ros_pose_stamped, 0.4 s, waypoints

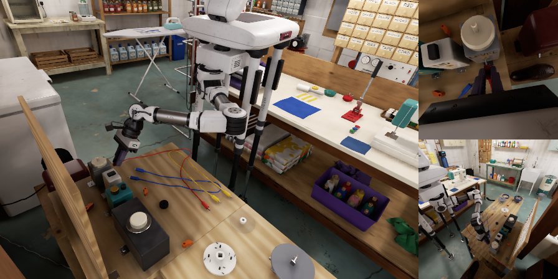R 756 -52 59, 51 -9 -85, -18 -98 0, 13. Base. Camera 1139 639 710, -68 -46 -58, -61 79 9
pose: {position: {x: 0.7565, y: -0.0525, z: 0.0587}, orientation: {x: 0.959, y: -0.085, z: 0.270, w: 0.024}}
gripper: {position: 0.0125}
base: {forward: 0.0000, left: 0.0000, turn_left: 0.000}

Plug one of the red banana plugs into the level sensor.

pose: {position: {x: 0.7677, y: -0.0544, z: 0.0585}, orientation: {x: 0.959, y: -0.085, z: 0.271, w: 0.024}}
gripper: {position: 0.0000}
